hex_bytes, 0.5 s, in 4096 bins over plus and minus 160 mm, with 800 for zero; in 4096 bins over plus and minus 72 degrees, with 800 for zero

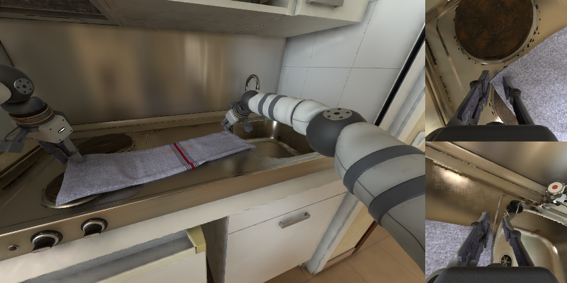R 74 250 679, -23 62 75, 82 -30 49, 26. L -425 246 386, -14 93 34, 98 18 -10, 26. Camera 1196, 0 45 89, 100 0 0

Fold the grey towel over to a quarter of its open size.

9A36564F48C175B8BBC7E7AB89954F7848326EFC78
